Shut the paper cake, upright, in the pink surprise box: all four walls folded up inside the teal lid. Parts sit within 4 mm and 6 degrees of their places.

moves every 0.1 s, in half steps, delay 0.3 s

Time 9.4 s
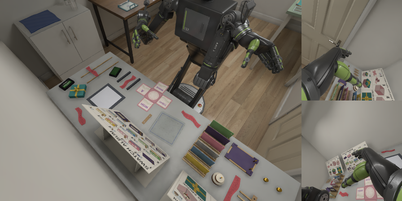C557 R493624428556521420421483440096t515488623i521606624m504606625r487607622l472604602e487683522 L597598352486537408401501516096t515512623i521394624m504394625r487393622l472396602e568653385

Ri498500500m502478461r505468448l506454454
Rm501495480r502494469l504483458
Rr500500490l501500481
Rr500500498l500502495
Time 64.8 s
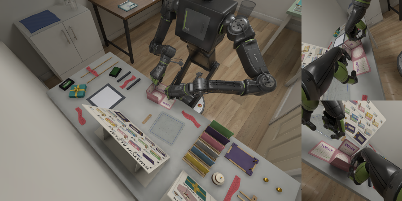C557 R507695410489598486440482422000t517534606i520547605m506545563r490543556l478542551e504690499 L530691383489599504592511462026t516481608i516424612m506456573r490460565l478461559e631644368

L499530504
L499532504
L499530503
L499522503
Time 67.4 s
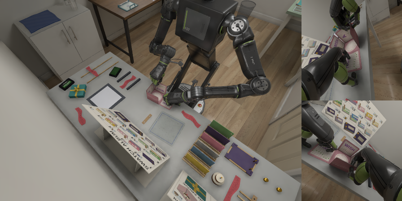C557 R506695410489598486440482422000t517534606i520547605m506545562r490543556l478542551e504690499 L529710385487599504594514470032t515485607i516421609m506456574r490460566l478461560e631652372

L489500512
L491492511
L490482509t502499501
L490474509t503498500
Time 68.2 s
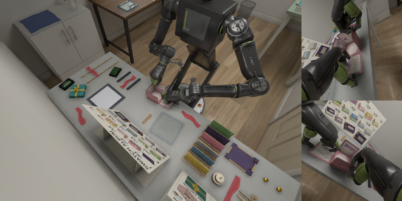C557 R506695409489598486440482422000t516535606i520547606m506545562r490543556l478542551e504690499 L527707386486599504594514470035t514488610i516421609m506456574r490460566l478461560e628651371

L485460519512500538500t504495498
L481466521512500538500
L481474521513500534500t504497500
L479484521511500528500
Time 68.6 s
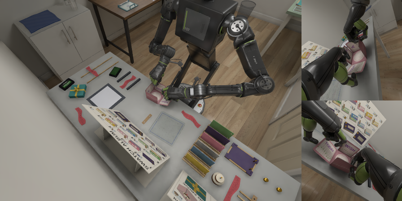C557 R506695410489598486440482422000t515535606i520547606m506545562r490543556l478542551e504690499 L524697388465593511589537472032t514486608i516421609m506456574r490460566l478461560e634650372

L478492522508500525500t504500501
Rt500503498i503488489 L478498522507500521500t503502502
L476504522507500517500t503505502
L476508522506500511500t502507503
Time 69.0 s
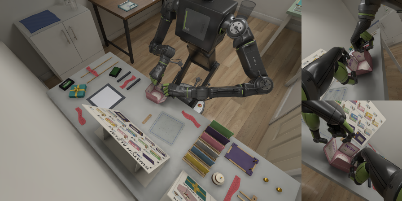C557 R506695410489598486440482422000t515535606i520547606m506545562r490543556l478542551e504690499 L520690391445582517578558475027t516481606i516421609m506456574r490460566l478461560e638655376

L482508516502500508500t501508502
Lt499504501
Lt498502500
L501498504t498500500
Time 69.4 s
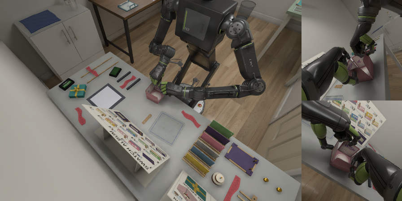C557 R506695410489598486440482422000t515535606i520547606m506545562r490543556l478542551e504690499 L515690394437575520572566478031t518485608i516421609m506456574r490460566l478461560e636664381

Lt498499500
Lt499498499
hold
hold
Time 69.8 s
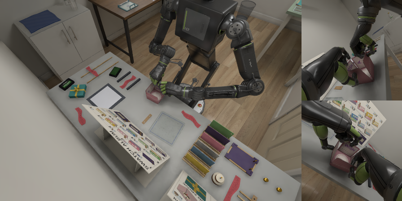C557 R506695410489598486440482422000t515535606i520547606m506545562r490543556l478542551e504690499 L514690395436574520571567478033t516487609i516421609m506456574r490460566l478461560e635665382

hold
R502506499t501503499 L490496507501500504500t499505509i499492512
L479492513503498510500t499514516i499479516
R500508500 L474492517t497525513i500476511
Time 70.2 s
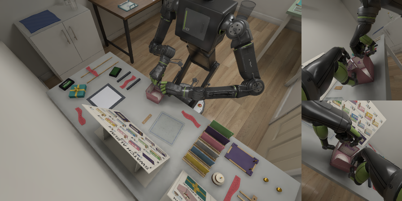C557 R506695409489598486440482422000t515535606i520547606m506545562r490543556l478542551e504690499 L514690395436574520571567478032t516485608i516421609m506456574r490460566l478461560e635665382

L473494519t495520505
L474496519t501511499e475496489
L476500518t504505498e479498492
L478506515t505502499e478504497
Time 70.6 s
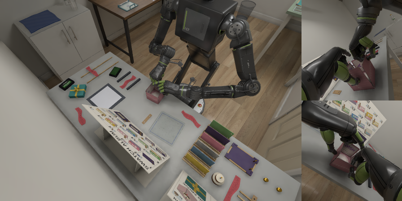C557 R506695409489598486440482422000t515535606i520547605m506545562r490543556l478542551e504690499 L510689397433571521568571479064t513506624i515397624m506456574r490460566l478461560e633668383

L478510515t504501500e479508500
L481514514t504499501e481512506
L484516516t502497501e483512507
L488516514t501496501e488512508
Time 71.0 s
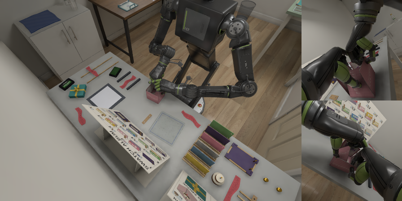C557 R506696409489598486440482422000t515534606i520547605m506545562r490543556l478542551e504690499 L505690400432571520568571480073t516513622i515395624m506456574r490460566l478461560e628668382

L490518514t501496501i501500500e490512507
L491520511t500497501e490512509
L493522511e492510509
L495520510t500498500e494510508
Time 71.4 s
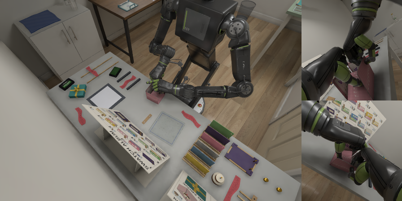C557 R506696409490598485440482422000t515534606i520547605m506545562r490543556l478542551e504690499 L502692402432570521568571480070t518510623i514394624m506456574r490460566l478461560e624671383

L497520509e496508508
Lt501500499i502499500e499506504
hold
Li502499500
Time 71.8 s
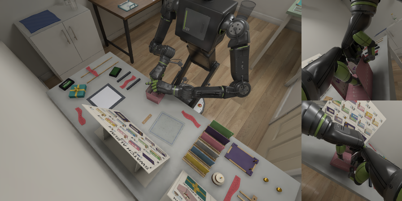C557 R506696410490598485440482422000t515534606i520547604m506545562r490543556l478542551e504690500 L501694402432570521568571481067t518508624i514395624m506456574r490460566l478461560e623673385

Lt502500500
Lt501500500
Lt500500501
hold
Li502502501
Lt499500499
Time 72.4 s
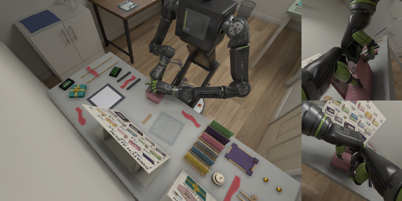C557 R506696410490598485440482422000t515534606i520547604m506545562r490543556l478542551e504690500 L501695402432570521568571481068t519507623i515393623m506456574r490460566l478461560e622673385

Lt499501499
R501502496 Li501502501
Rt501505498 Li501503501
Lt500501500
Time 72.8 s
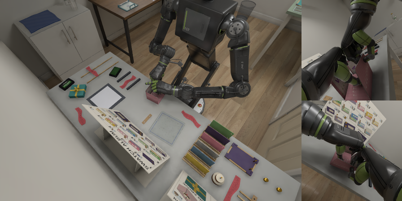C557 R506696410490598485440482422000t515534606i520547604m506545562r490543556l478542551e504690500 L501695402433571521568571481067t518507623i516393623m506456574r490460566l478461560e622673385

hold
Lt499501500
hold
Li501500500
hold
hold
Lt499502499
Lt498502499i501500500
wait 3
R498500494 Li501502501
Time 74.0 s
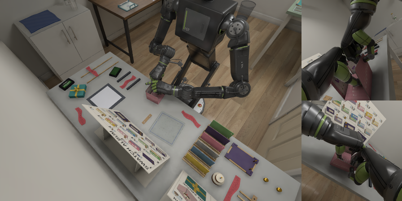C557 R506696410490598485440482422000t515534606i520547604m506545562r490543556l478542551e504690500 L501695402433571522568571481066t518507623i515395623m506456574r490460566l478461560e622673385

R497500490 Li501504501
R496500489506498498500 Li501505502
R496500489510498497500 Li502505502
R497500490 L500510515494502502500t498501500i502505502
R498500492506500498500t503508495i502491496 L503508516
L503494516i503504501
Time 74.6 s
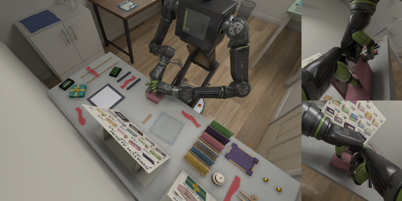C557 R506696409490598485440483422000t515534606i520547604m506545562r490543556l478542551e504690499 L500695401432571522568571482066t518507623i514397624m506456574r490460566l478461560e622673385

L504478513e505474477
L511462509t499503501
L523450505t499504500i503500500
L534454495
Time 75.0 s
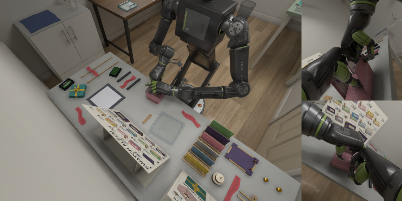C557 R506696409491599487440484422000t516534607i520547605m506545562r490543556l478542551e504690498 L500694401433571522568571482064t516508623i514401625m506456574r490460566l478461560e622673384

R500504500 L540460481
L544466473
R500504500504500499500 L546470473i498493499
R497504499514500491500 L545454475i498492498
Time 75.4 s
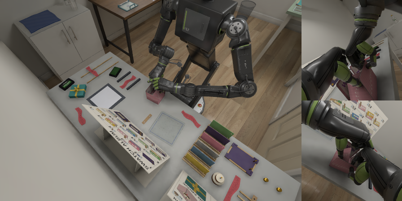C557 R505695408491599487440485421000t516534607i520547606m506545562r490543556l478542551e504689497 L504686400433571521568571480067t515512623i517403626m506456574r490460566l478461560e626665379

R496504495524500482500e483480459 L537436478i498494498e537452484
R496504495522500483500e475474462 L521452487
R497502497515500489500 L506482498
R498500501509500495500e489490487 L499496504
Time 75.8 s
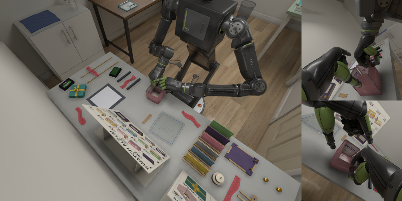C557 R505696408494600492440490421000t516534607i520547606m506545562r490543556l478542551e504688494 L514678394432571520568571479071t515512623i516397625m506456574r490460566l478461560e636660378

hold
R499502503
hold
hold
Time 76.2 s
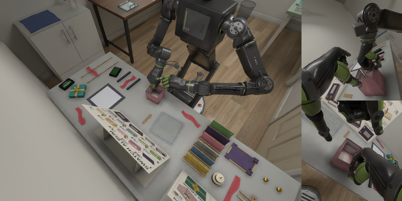C557 R505696407503600504439505421000t516534607i520547606m506545562r490543556l478542551e500684488 L516672392432571521568571479070t515512623i515399625m506456574r490460566l478461560e639655376

hold
hold
hold
Rt502507495i502490493
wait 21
Li500496499
hold
hold
hold
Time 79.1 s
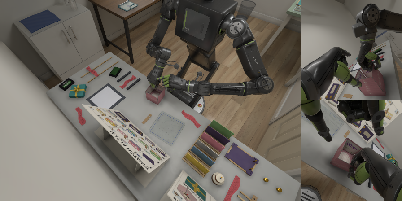C557 R504696407503600504439505421000t516534607i520547606m506545562r490543556l478542551e500684488 L516672392432571521567571479070t515512623i515398625m506456574r490460566l478461560e639655376

hold
Rt501506496i502490492
hold
Rt501506498i502491493
R501500504t501503498i501496497 L501486502
Rt500499500i500501500e487494500 L501470502
R501498502t500497500i500502501 L501464502
